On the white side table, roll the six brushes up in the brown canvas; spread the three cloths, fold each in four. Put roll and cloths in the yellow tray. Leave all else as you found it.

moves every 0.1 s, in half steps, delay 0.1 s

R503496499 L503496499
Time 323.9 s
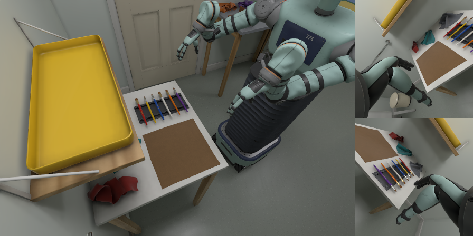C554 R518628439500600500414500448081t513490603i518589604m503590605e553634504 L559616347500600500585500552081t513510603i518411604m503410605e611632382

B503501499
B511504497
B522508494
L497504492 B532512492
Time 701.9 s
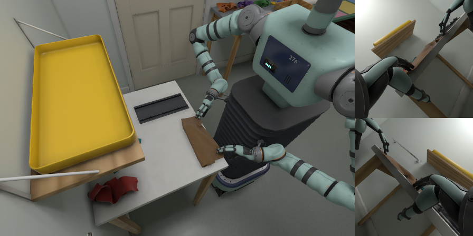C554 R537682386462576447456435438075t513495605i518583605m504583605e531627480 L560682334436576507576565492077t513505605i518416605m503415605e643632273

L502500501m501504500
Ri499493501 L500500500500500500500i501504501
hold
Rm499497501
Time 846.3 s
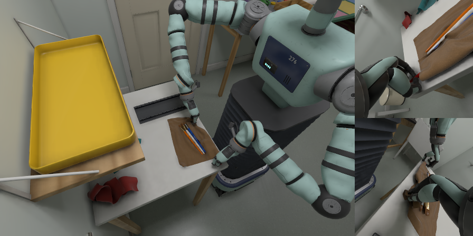C554 R524674375500600499541499409000t512538605i519545606m504548605e505582450 L549677322500600500581500559000t515469590i516456591m505462553e614635276

R499500506
R498500508
hold
hold
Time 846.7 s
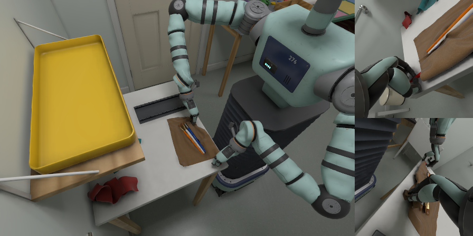C554 R524673375500600499541499409000t512538605i519545606m504548605e506582451 L549677322500600500581500559000t515469590i516456591m505462553e614635276

hold
hold
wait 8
Rt506537477i495470483 Lt502484492i504516486
R502500505t506536478i495471484 L502496496t502483491i504517485
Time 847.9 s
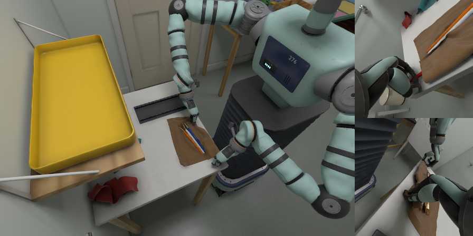C554 R524673375500600499541499409000t512538605i519545606m504548605e506582451 L549677322500600500581500559000t515469590i516456591m505462553e614635276

Rt506536479 L503496495
R500500504t506535479i495472484m500488494
Rt506535480 L504498496
R499500506i495472485 L505498494
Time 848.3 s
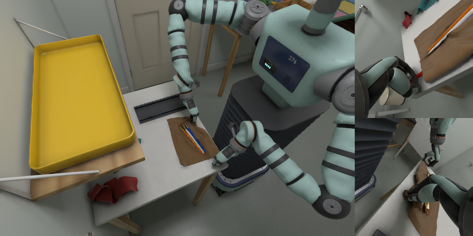C554 R524674376500600499541499409000t512538605i519545606m505548605e506582451 L549677322500600500581500559000t515469590i516456591m505462553e615634276

Rm499489494 L504498493
L504496493
L504496491
L504498491
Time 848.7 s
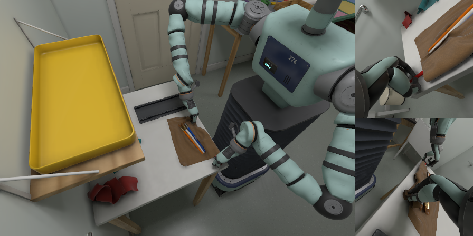C554 R524673376500600499541499409000t512538605i519545606m504548605e506582451 L550677321500600500581500559000t515469590i516456591m505462553e615634276

R499500506 L504498491
Ri495473485m500489495 L504496496
L504496497
R501500503
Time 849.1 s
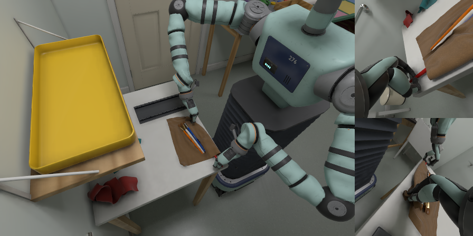C554 R523674376500600500541500409000t512538605i519545606m504548605e506582452 L550677319500600500581500559000t514468590i516456591m505462553e616633275

L504498497
L504498497
R501498503t506534481 L502496496
L502496496
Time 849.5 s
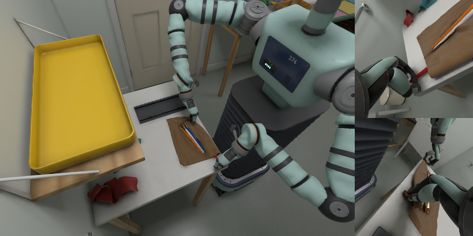C554 R523674376500600500541500409000t511538605i519545606m504548605e506582452 L551677319500600500581500559000t514468590i516456591m505462553e617633274

R501500503
L503498499
L504498497
L504496497
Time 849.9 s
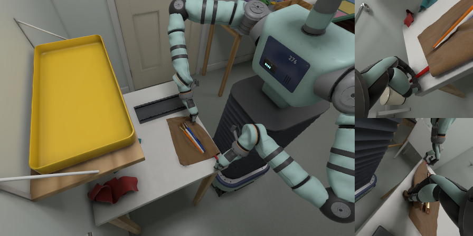C554 R523674377500600500541500409000t511538605i519544606m504548605e506582452 L551677318500600500581500559000t514468590i516456591m505462553e617632273

R501500503 L502496496
L502498496
hold
R501498503 L503496499
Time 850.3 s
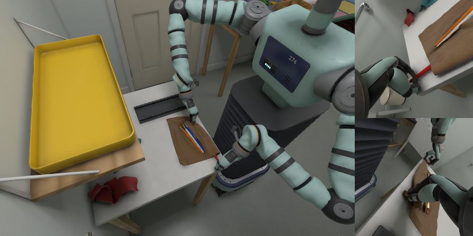C554 R523674377500600500541500409000t511538605i519544606m504548605e506582452 L551677317500600500581500559000t514468590i516456591m505462553e618631273

hold
hold
hold
hold
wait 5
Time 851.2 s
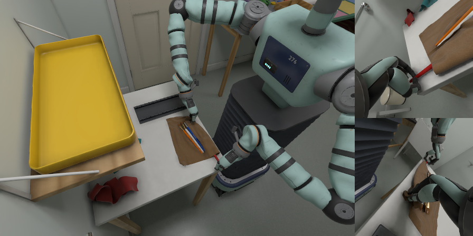C554 R523674377500600500541500409000t511538605i519544606m504548605e506582453 L552677317500600500581500559000t514468590i516456591m505462553e618631273

hold
Lt503484493
hold
hold
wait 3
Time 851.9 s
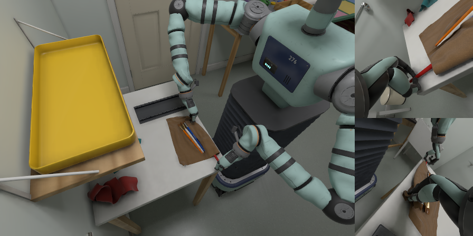C554 R523674377500600500541500409000t511538605i519544606m504548605e506582453 L552677317500600500581500559000t514468590i516456591m505462553e618631273

hold
hold
hold
hold
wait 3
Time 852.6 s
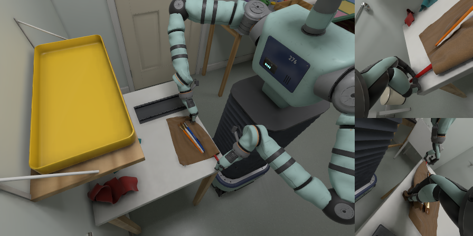C554 R523674377500600500541500409000t511538605i519544606m504548605e506582453 L552677317500600500581500559000t514468590i516456591m505462553e618631273

hold
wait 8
Rt506533481i495474486 Lt503486493i504516485m500500499
R504500502t504524489i497481491m500492497 L501498503t503488495i504515487
Rt502506496i498495497m500497499 Lt502490496i503513489
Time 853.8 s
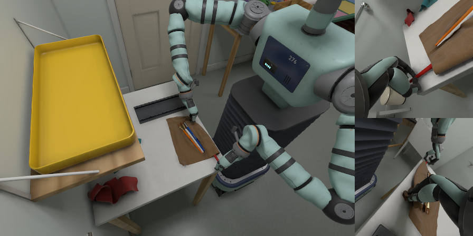C554 R523674377500600500541500409000t511538605i519544606m504548605e506582453 L552677317500600500581500559000t514468590i516456591m505462553e618631273

Rt502494499i499505500m500500501 Lt502491496
Rt502492499i500504499 Lt502491497i503512490
Rt503493500i500503499m500502501 Lt502492497
Ri500502499 Li503511491
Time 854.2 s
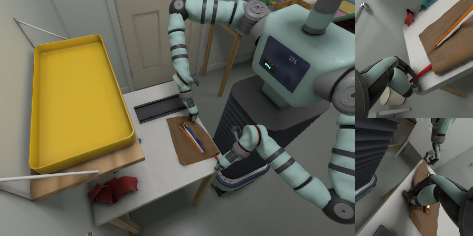C554 R523674377500600500541500409001t512534604i518547606m503547605e506582452 L552677317500600500581500559000t515469591i516456591m505462552e618632273

Rt500499500
R502498501t499498500i500503500m500504500 Lt502492497
Ri500502501m500505501 L501496503i503510492
R501498503t500496501i500504501m500507501 L500496504
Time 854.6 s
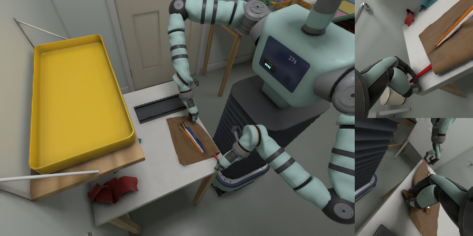C554 R523674377500600500541500409006t513530604i518549605m503548605e506582452 L552677317500600500581500559000t515470591i516456591m505462552e618632273

Rt500497500m500507501 L499498506
R504498502t500496500i500504500m500507500 L499498506
R504498502t500496500i500505500m500507500 L499498506
R503498504 L498498508
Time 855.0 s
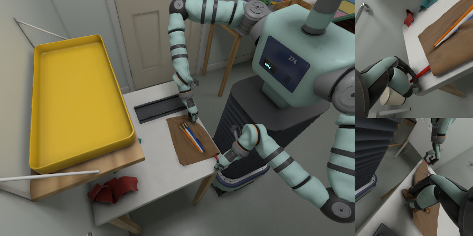C554 R523674378500600500540500409015t513526604i518553605m503555605e506582453 L551677318500600500581500559000t515470591i516456591m505462552e617632274

Rt500496500i499507499m500506500 L500498509
Rt500496500m500505501 L500496509
R504498502t500495500i500506500m500506500 L500496509
R503496504t500496500i500503500m500505500 L498498508
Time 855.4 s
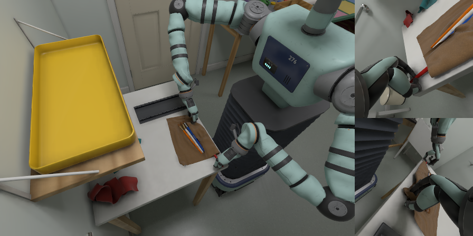C554 R523674378500600500540500409026t512522604i517559605m503561605e506582453 L551677320500600500581500559000t515470591i516456591m505462552e617634275

Rt500495500i500502501m500506500 L498498508
Rt500495500i500502500m500503500 L500496509
Rt500495500i500503500m500501500 L500496509
R501496503m500499500 L500498509
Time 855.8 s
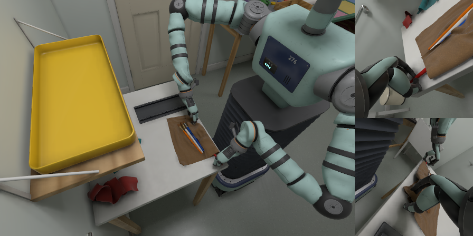C554 R523674378500600500541500409036t512516604i517563605m503567605e506582454 L550677321500600500581500559000t515470591i516456591m505462552e616635276

R501492503 L499498511
R501486503 L498498513e487502504
R499478502 L498498513
R497474501 L497496514t501492497i502509493
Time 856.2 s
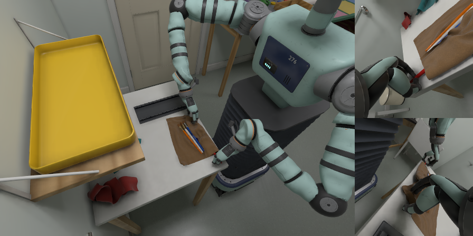C554 R523672379500600500541500409040t512513604i517565605m503566605e506582455 L550677324500600500581500559000t515470591i516456591m505462552e614636278

R498474499 L497496514
R498474499 L498498513500502500500
R500478500 L500498509
R500484500 L502498505
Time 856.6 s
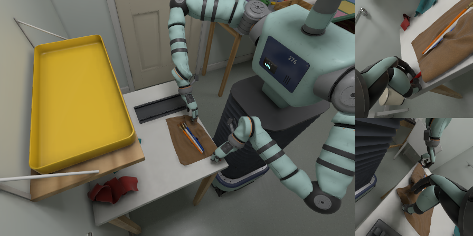C554 R522667379500600500540500409040t512513604i517565605m503566605e507579457 L549677326500600500581500559000t515470591i516456591m505462552e612638280

hold
hold
hold
hold
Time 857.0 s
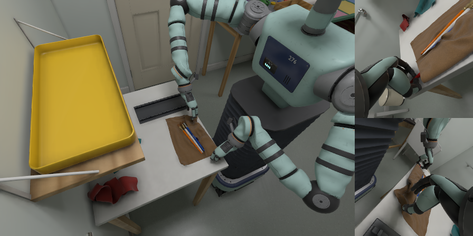C554 R521665379500600500541500409040t512513604i517565605m503566605e507578457 L549677327500600500581500558000t515470591i516456591m505462552e612638280

R498496499500506500500t501503500i500498500m500498500 Lt500494497i501507495
R494494499500516500500t501506500i500495500m500495500e499476488 Lt500498499i500503498
R489492499502524501500 Lt500501500i500499500
R486492497502528501500t500505500i500496500m500496500e500464478 Lt500501500
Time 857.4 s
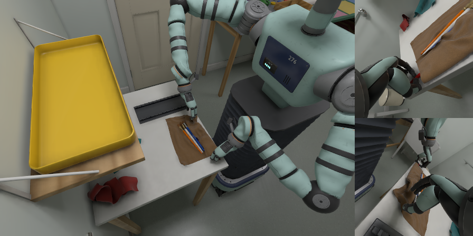C554 R520665379500600500535500406036t513515605i517564605m503564605e507575456 L549677327500600500581500559000t515470591i517456591m505462552e612638280

R487494496500530500500t500501500i500501500m500500501e501494498 Lt500502500i500498500
R488494496500530500500t500505499i500497500m500499500e502524523 L501496503t500502500i500497500
R484496496499532502500t500501500i500499500m500498500e503540535 L501490503t500506501i499492500m500500502
R479496496499534502500t500503499i500498500e504542533 L500480500t500507500i499491500m500501505
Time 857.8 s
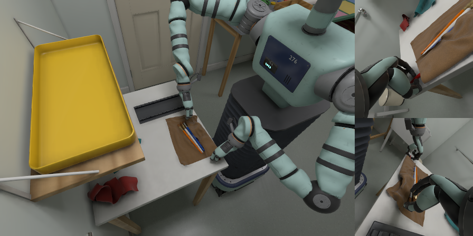C554 R517664378501600501514501401029t513520604i517561605m503561605e507573456 L549677327500600500581500558002t515472592i516453591m505462552e612638280

R479496496500534500500t500508498i500495499m500496499 L500472500t500504499m500501507
R479496496500530500500t500501500i500499500m500499500 L501466498i499496500m500501506
R483496498499526502500t500505499i500496499m500498499 L501468498m500500505
R489498499499520502500t500495502i500502501m500500501 L500474500
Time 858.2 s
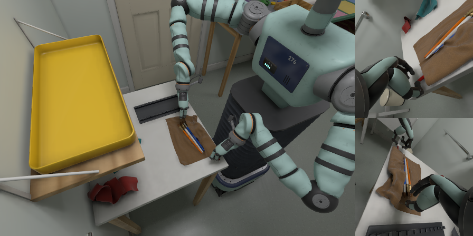C554 R512664377500600501489501401019t513525603i517557605m503558605e508581462 L548672327500600500581500558011t515478591i515445591m505464559e611638280

R494498499t500496501 L500484500m500500502
hold
Lm500500501
Lt500499500
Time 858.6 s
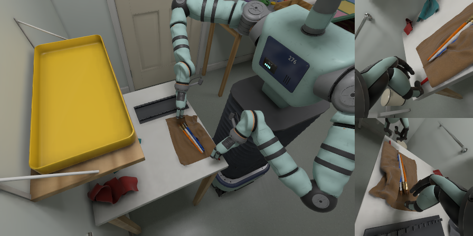C554 R510664377500600500480500402024t513521604i517558605m503558606e508583463 L548669327500600500581500559011t515478591i515444591m505464562e611638281

Li500500501
Lt500502503i499497505m500500504
R503498499500502500500 Lt500511510i499487512m499498517
Lt501522514i501475513m498481535
Lt501526510i502474508m498454538
Lt499523503i504480501m499454525
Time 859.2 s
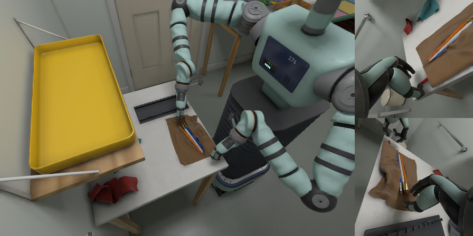C554 R510664376500600500479500402025t513521604i517558605m503558606e508584463 L548669327500600500581500558028t515487600i513430603m504462580e611638281

Lt497513499m500464508
Lt497507498i502497499m500483500
R502496501 Lt498503499
Lm500497500
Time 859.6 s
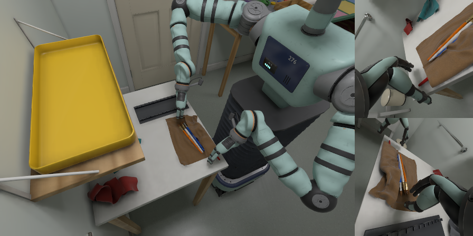C554 R510664376500600500480500402025t513521604i517558605m503558606e508584463 L548669327500600500581500558081t513509604i517412604m503414605e611638281

R502498501500502500500i500499500 L498496499t500491501i500505500m500506500
R498498499500510500500 L487496498500504500500t500485501i500510500m500512500
R495498497500518500500 L477496497500508500500t500484501i500510500m500512500
R490498497499524502500 L469494496499512502500t500487500m500512500e476472486
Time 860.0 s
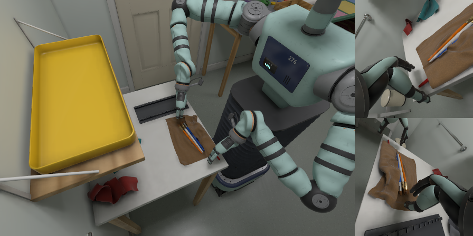C554 R510664376500600501476500403024t513521604i517558605m503558606e509584463 L547669327500600500582500557073t513502604i517418607m503417605e610637280

R488500496499528502500 L464494496499514502500t500487500i500507499m500512500
R488500496500530500500 L461494494500516500500t500486500i500510500m500512500
R488500496500532500500 L456494494500516500500t500489500i500511500m500512500
R488500496499532502500 L454494493500516500500t500497500i500512500m500511500
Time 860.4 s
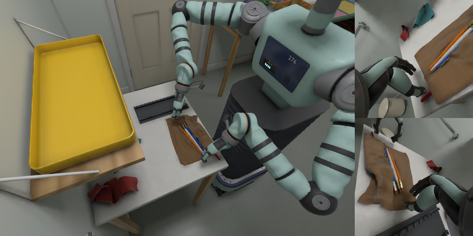C554 R507665376500600501457501410024t513521604i517557605m503558606e509589463 L538668325500600499587500549043t513486604i517429605m503432605e604632278

R488502496499534502500 L454494493502516501500t500498500i500505500m500505500
R487502496499534502500 L455494496502516501500t500498500i500506500m500504500
R487502496500532500500 L458496495499516502500i500502500m500501500
R487502498500530500500 L458496495499516502500t501500500
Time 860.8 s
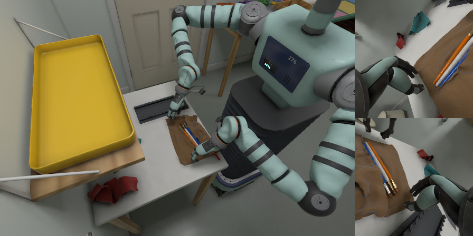C554 R503665374500600500435500424024t513521604i517557605m503558606e509594461 L528668324501600500593500537029t513481604i517439606m503441605e599628277

R490502497499526502500 L462494496502514501500t500498500i500503500m500501500
R492504498499522502500 L468494497502510501500t500499500i500502500e482482500
R494504499502518501500 L476496499499508502500
R494502499502512501500 L482496500499506502500
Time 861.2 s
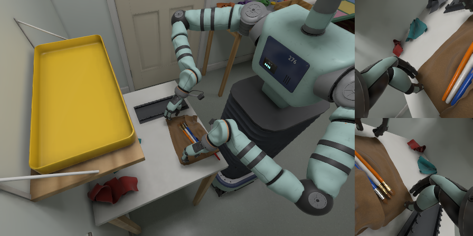C554 R501667374500600500421500439024t513521604i517557605m503558606e508597458 L519667323500600500596500528024t513479605i517443606m503442605e595624277

R496502498500506500500 L488498501
R498504499 L495498502
R500504500 L496502503500502500500
R502506501 L498506504
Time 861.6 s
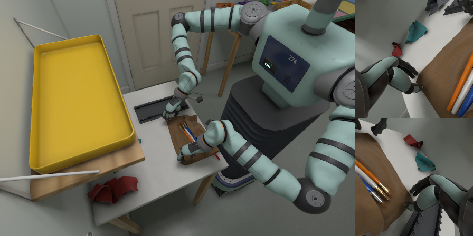C554 R499668374500600500417500444024t513521604i517557605m503558606e508598457 L516668323500600500597500525024t513479604i517443606m503443605e593623278

R500508500 L499506502
R500508500 L499508502
R500506500 L499508502
R502506501 L499508502
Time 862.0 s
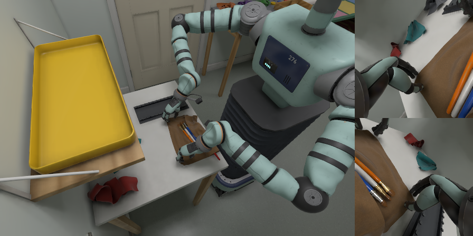C554 R499670373500600500418500443024t513521604i517557605m503558606e509600456 L515670324500600500597500524024t513479604i517443606m503443605e593624278

R502506501 L499506502
R502504501e498500495 L501504503
L501502503
R500498500
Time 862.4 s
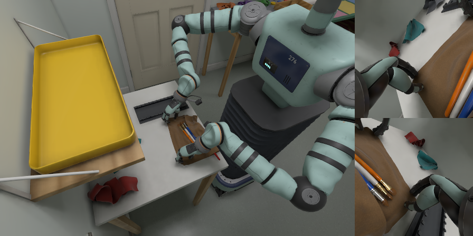C554 R499672374500600500418500443024t513521604i517557605m503558606e509601456 L514672324500600500597500524024t513479604i517443606m503443605e593625279

hold
hold
R503500499 L503500499
R503502499 L503502499
